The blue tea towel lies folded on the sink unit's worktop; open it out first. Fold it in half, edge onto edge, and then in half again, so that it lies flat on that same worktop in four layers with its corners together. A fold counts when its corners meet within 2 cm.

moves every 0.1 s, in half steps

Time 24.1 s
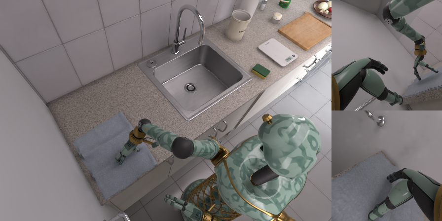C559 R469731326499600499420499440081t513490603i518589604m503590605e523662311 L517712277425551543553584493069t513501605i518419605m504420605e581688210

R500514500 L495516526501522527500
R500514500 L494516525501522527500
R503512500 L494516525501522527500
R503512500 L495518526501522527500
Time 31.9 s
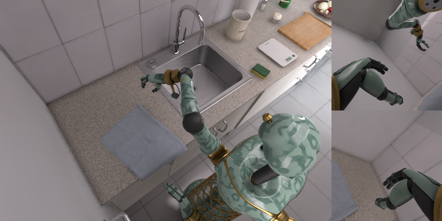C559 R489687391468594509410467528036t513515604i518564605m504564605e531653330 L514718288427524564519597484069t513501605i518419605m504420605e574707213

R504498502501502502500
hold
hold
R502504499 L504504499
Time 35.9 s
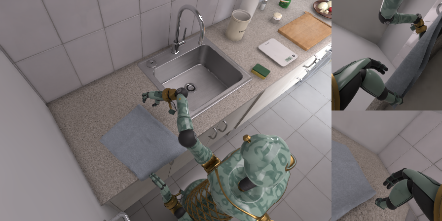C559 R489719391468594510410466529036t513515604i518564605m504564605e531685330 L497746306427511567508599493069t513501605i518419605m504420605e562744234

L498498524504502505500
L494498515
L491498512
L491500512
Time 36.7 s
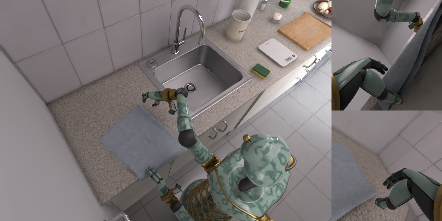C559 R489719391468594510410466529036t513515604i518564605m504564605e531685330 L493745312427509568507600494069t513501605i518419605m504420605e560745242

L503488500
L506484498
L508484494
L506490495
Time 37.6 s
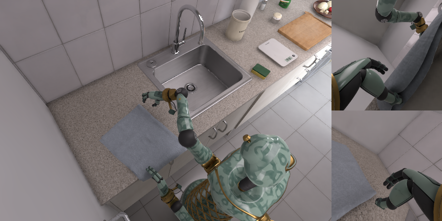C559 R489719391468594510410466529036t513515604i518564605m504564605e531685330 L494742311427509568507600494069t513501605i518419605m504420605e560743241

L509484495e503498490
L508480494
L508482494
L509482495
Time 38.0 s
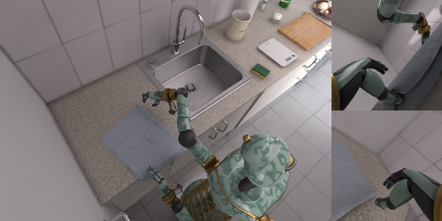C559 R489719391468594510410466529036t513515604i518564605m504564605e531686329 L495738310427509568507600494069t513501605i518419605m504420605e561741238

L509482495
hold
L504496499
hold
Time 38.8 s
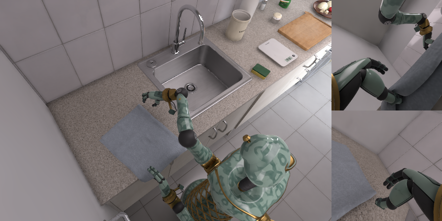C559 R489719391468594510410466529036t513515604i518564605m504564605e531686330 L496736309427509568507600494069t513501605i518420605m504420605e561740237

L503504498i500504500
Lt500496500i500504500m500505500
L504504499t500496500i500504500m500505500
Li500504500m500505500
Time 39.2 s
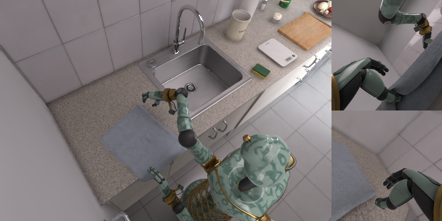C559 R489719391468594510410466529036t513515604i518564605m504564605e531686330 L496737309427509568507600494059t513497605i518425605m504426605e561740237

L504502499t500496500i500504500m500505500
L504502499i500504500m500505500
L504504499t500496500i500505500m500505500
L503504500i500505500m500505500
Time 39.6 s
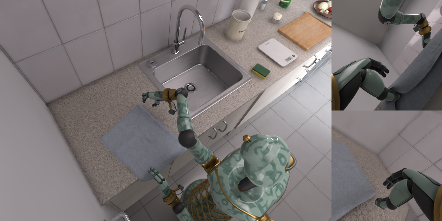C559 R489719391468594510410466529036t513515604i518564605m504564605e531686330 L496738309427509568507600494050t513493605i518430605m504432605e561741237

L503502500t500496500i500505500m500505500
L504502499t500496500i500505500m500505500
L504502499t500496500i500505500m500505500
L503504498t500496500i500505500m500505500
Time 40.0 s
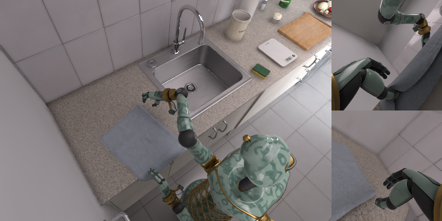C559 R489719391468594510410466529036t513515604i518564605m504564605e531686330 L496738309427509568507600494039t513489605i518436605m504438605e561741237

L504504499t500496500i500505500m500505500
L504502499t500495500i500505500m500505500
L504502499t500495500i500506500m500505500
L504504499t500495500i500506500m500505500
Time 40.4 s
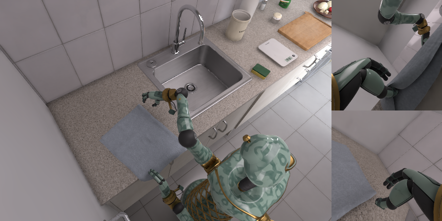C559 R489719391468594510410466529036t513515604i518564605m504564605e531686330 L496739309427509568507600494028t513484605i518442605m504444605e561742237

L504504499t500495500i500506500m500505500
L504504499t500494500i500506500m500505500
Lt500494500i500506500m500505500
L503502500t499494500i500506500m500505500
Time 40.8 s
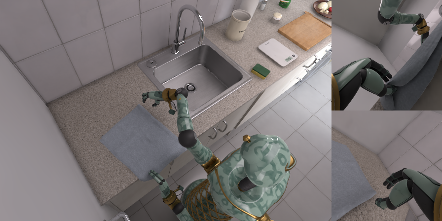C559 R489719391468594510410466529036t513515604i518564605m504564605e531686330 L496740309427509568507600494016t513478605i518449606m504450605e561742237

L504504499t499494500i500506500m500505500
L504504499t500494500i500506500m500505500
Lt500494500i500507500m500505500
L504502499t500494500i500507499m500506500
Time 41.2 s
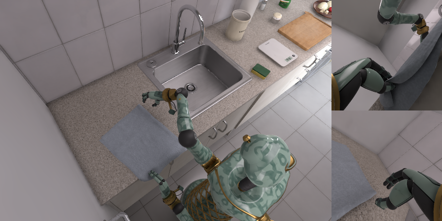C559 R489719391468594510410466529036t513515604i518564605m504564605e531686330 L496741309427509568507600494003t513471605i518455606m504456606e561743237

L504504499t500494500i500507498m500506500
Lt500493499
Lt500492499m500503499
Li500502499
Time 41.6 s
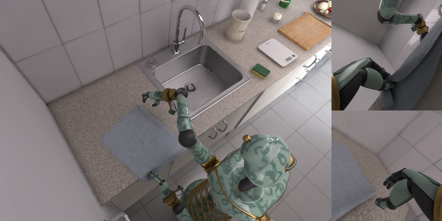C559 R489719391468594510410466529036t513515604i518564605m504564605e531686330 L496742309427509568507600494000t513469606i518458605m504460606e561743237

Lt502481493i498512495m500507496
Lt504467483i497521489m501512493
Lt506459474i495526483m502515490
Li495526484m503514491
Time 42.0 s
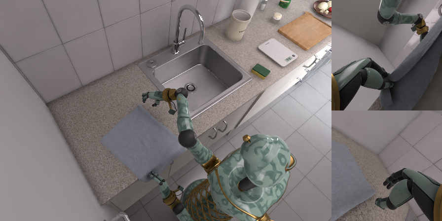C559 R489719391468594510410466529036t513515604i518564605m504564605e531686330 L496742309427509568507600494000t512466605i518459605m503461606e561743237

Lm502514491
L503500498
hold
hold
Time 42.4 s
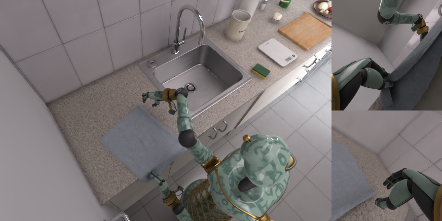C559 R489719391468594510410466529036t513515604i518564605m504564605e531686330 L496742309427509568507600494000t512466605i518460605m503461606e561743237

hold
hold
hold
Lt507461475
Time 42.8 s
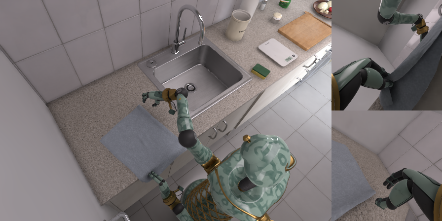C559 R489719391468594510410466529036t513515604i518564605m504564605e531686330 L496742309427509568507600494000t511466605i518460605m503461606e561743237

hold
hold
hold
L506488498
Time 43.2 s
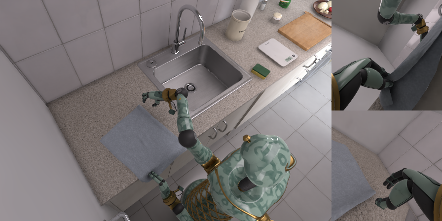C559 R489719391468594510410466529036t513515604i518564605m504564605e531686330 L496742309427509568507600494000t511466605i518460605m503461606e561743237

L508476494
L509472493
L508472494
L508472494
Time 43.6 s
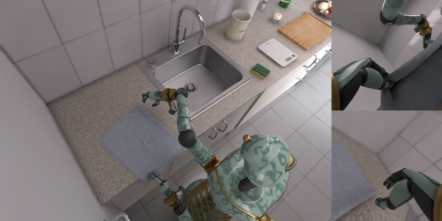C559 R489719391468594510410466529036t513515604i518564605m504564605e531686330 L497736307427509568507600494000t511466605i518460605m503461606e561739235

L508474494
L508484497
hold
hold
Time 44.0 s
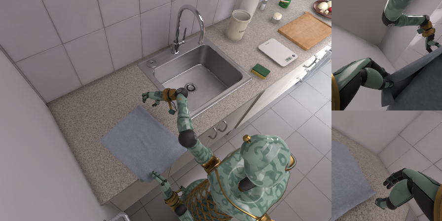C559 R489719391468594510410466529036t513515604i518564605m504564605e531686330 L498733307427509568507600494000t511466605i518460605m503461606e562737233

hold
hold
hold
hold
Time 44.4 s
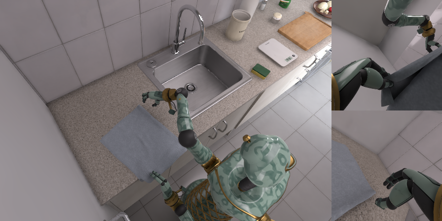C559 R489719391468594510410466529036t513515604i518564605m504564605e531686330 L498733307427509568507600494000t511466605i518460605m503461606e562737233

hold
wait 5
L517486515492506499500
L532472531482510496500e502464496
L537470537478510494500e502460499
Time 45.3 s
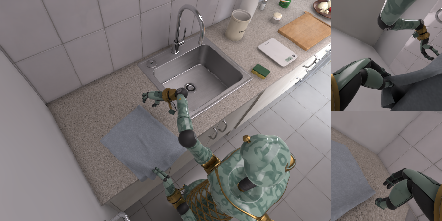C559 R489719391468594510410466529036t513515604i518564605m504564605e531686330 L501729311430517570508598485000t511466605i518460605m503461606e562733232

L540474538478510494500
L541484539477512500500
L541492539475514507500
L540500538473514508500
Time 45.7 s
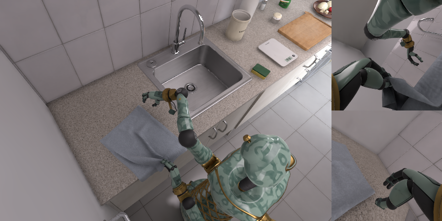C559 R489719391468594510410466529036t513515604i518564605m504564605e531685330 L510727320437529572505594466000t511466605i518460605m503461606e563724233

L541504536472512509500
L542506538472512509500
L538508536476512508500
L524506522486508505500
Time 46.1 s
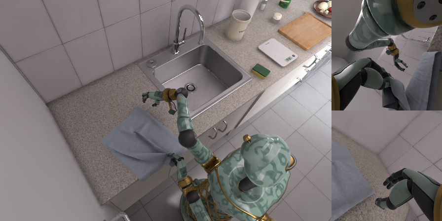C559 R489719391468594510410466529036t513515604i518564605m504564605e531685330 L517729328440539570496586449000t511466605i518460605m503461606e564716237

L512502506494504502500
hold
L503498498
hold
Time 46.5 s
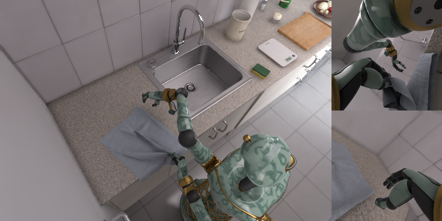C559 R489719391468594510410466529036t513515604i518564605m504564605e531685329 L518729328441540570495585448000t511466605i518460605m503461606e564715237

R504496499 L503496500
R504486499e497490502 L503486500e497496502
R503474500e497474502 L504474499e496482501
R503462500e495464504 L504462499e497466502
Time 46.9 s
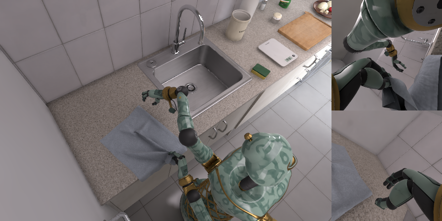C559 R489715391468594510410466529036t513515604i518564605m504564605e531683329 L518725328441540570495585448000t511466605i518460605m503461606e564713237

R504452499e497460502 L504452499e498458504
R504446499e500460503 L504446499e500456503
R503454500e498462504 L504456499e498462504
R502462499e495464504 L503462500e496464505
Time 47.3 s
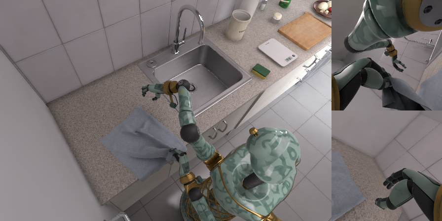C559 R489705391468594510410466529036t513515604i518564605m504564605e532673330 L518715328441540570495585448000t511466605i518460605m503461606e565703237

R502462499e497462502 L503462500e496464505
R503460500e497462502 L504460499e497464502
R504460499e495462504 L504460499e497464502
R504458499e497462502 L504460499e498462504
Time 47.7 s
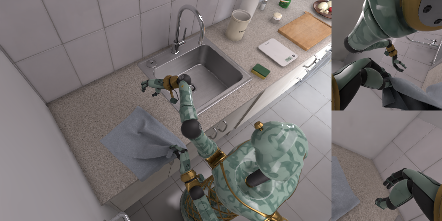C559 R489695391468594510410466529036t513515604i518564605m504564605e531665330 L517705328441540570495585448000t511466605i518460605m503461606e564694237

R504458499e497462502 L506460501e498462504
R504460499e495462504 L506460501e497464502
R503460500e495462504 L504460499e497464502
R502462499e495462504 L504462499e497466502
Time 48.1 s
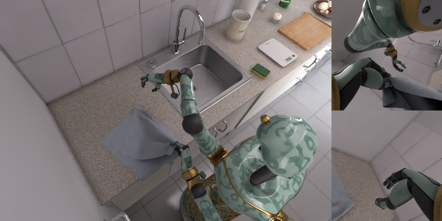C559 R489687391468594510410466529036t513515604i518564605m504564605e531656330 L518697328441540570495585448000t511466605i518460605m503461606e564685237

R503472498e494464502 L504472499e495470504
R504486499e494478502 L504486499e495486504
Le496498505
hold
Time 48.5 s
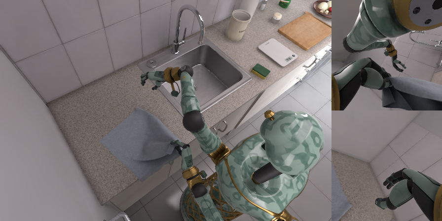C559 R489684391468594510410466529036t513515604i518564605m504564605e531650329 L518694328441540570495585448000t511466605i518460605m503461606e564681237

hold
hold
hold
hold
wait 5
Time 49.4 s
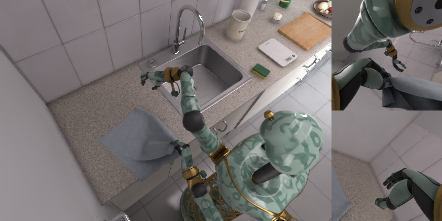C559 R489684391468594510410466529036t513515604i518564605m504564605e531650329 L518694328441540570495585448000t511466605i518460605m503461606e564681237

L512522506506500498500
L520544512511502494500
L521552517509502493500
L519552515509500493500
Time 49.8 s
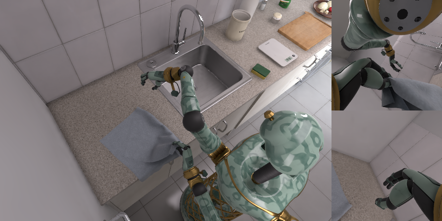C559 R489684391468594510410466529036t513515604i518564605m504564605e531650329 L521703331443537573499589454000t511466605i518460605m503461606e562686239

L521552514511502494500
L521552514511502494500e489566511
Re497502502 L521550514509502493500e493578508
L521548514509502493500e499578506
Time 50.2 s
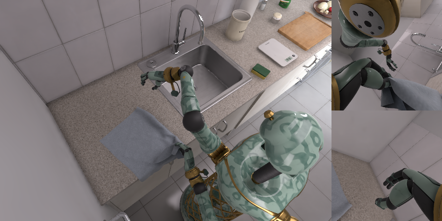C559 R489684391468594510410466529036t513515604i518564605m504564605e531650329 L524714334446534577503592461000t511466605i518460605m503461606e560700241

L515530509e500550510
L507508502502500499500e501518504
hold
hold
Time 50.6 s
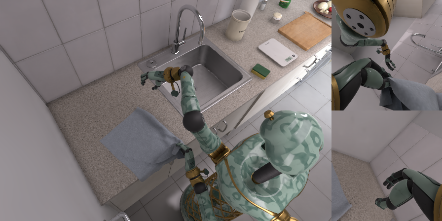C559 R489684391468594510410466529036t513515604i518564605m504564605e531650329 L525717335446533578504593463000t511465605i518460605m503461606e560706241

hold
R504504499 L503502500
R504516499e495518504 L503514500e499516506
R503530500e495536504 L504532499e498532504
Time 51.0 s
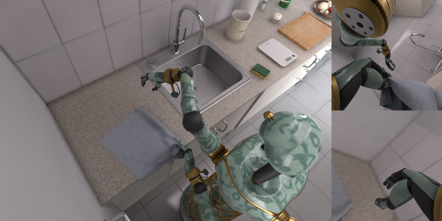C559 R489686391468594510410466529036t513515604i518564605m504564605e531652329 L525719335447533578504593463000t511465605i518460605m503461606e560708241

R502544499e495544504 L503546498e500544503
R503548498e495544504 L502548499e499546506
R504546499e497544502 L503546500e499544506
R503540500e498544504 L504542499e498542504
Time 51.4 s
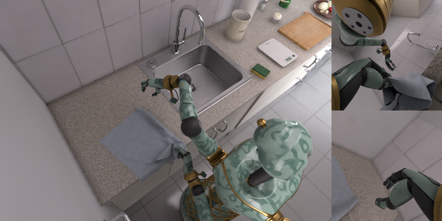C559 R489696391468594510410466529036t513515604i518564605m504564605e531661329 L525729335447533578504593463000t511465605i518460605m503461606e560717241

R503534500e498544504 L504534499e500540503
R504524499e498538504 L504522499e498532501
hold
hold
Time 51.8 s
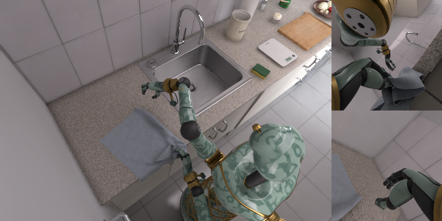C559 R489701391468594510410466529036t513515604i518564605m504564605e531668329 L525734335446533578504593463000t511465605i518460605m503461606e560724241

hold
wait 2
Lt507464478i496523486m501513492
Lt504481490i498507496m500500497
Lt502509499i500486500m500480501
